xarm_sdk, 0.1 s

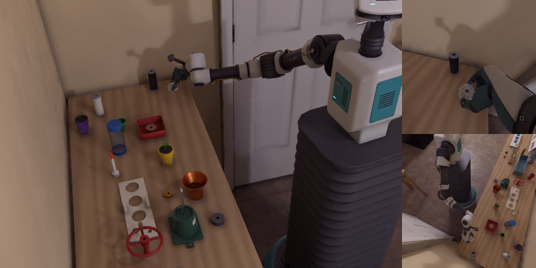R 423 -733 920, 45 -11 -89, -23 -97 0, 25, tips 15 19 124, 15 73 125, 7 44 66, -9 41 58, -21 40 53. Base. Camera 872 976 2097, -24 -73 -64, -93 35 -5
arm.set_servo_cartesian([423.0, -733.2, 919.9, 180.0, -27.6, -13.5])
arm.set_gripper_position(218)
arm.move_thumb(15.2, 19.0, 124.3)
arm.move_index(14.7, 73.4, 125.2)
arm.move_middle(6.5, 43.8, 65.5)
arm.move_ring(-9.4, 40.9, 57.8)
arm.move_little(-21.2, 40.0, 52.6)
base.move(0.0, 0.0, 0.0)

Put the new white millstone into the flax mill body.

arm.set_servo_cartesian([423.1, -732.6, 963.9, 180.1, -27.5, -13.5])
arm.set_gripper_position(85)
arm.move_thumb(16.1, 34.1, 121.4)
arm.move_index(17.1, 58.4, 122.3)
arm.move_middle(6.5, 44.8, 63.5)
arm.move_ring(-10.4, 41.9, 55.8)
arm.move_little(-20.9, 40.2, 52.3)
base.move(0.0, -0.1, 0.0)
